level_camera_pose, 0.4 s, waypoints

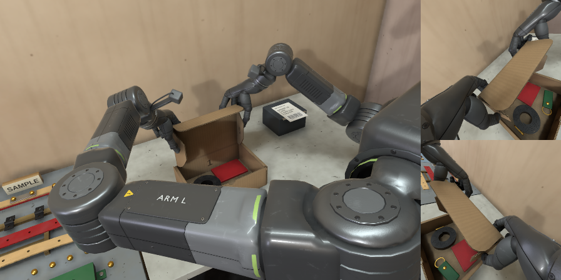R 26 492 776, -17 96 -23, -82 0 58, 42, tips 14 18 124, 24 75 126, 6 75 125, -10 40 66, -21 39 60. L -140 494 693, 28 96 -1, -2 -1 -100, 42, tips 15 -18 124, 23 -75 125, 6 -75 125, -10 -41 66, -21 -39 60. Base. Camera 658, -6 58 81, 100 10 0
R506623444483596477418500558042t500500500i500500500m500500500r500500500l500500500 L465624423528596499498499400042t500500500i500500500m500500500r500500500l500500500 B500500500

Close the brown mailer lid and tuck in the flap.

R510626437471596502420475555042t502501500m500500501r500500501 L469627416516596524496525403041t501499500 B500501500
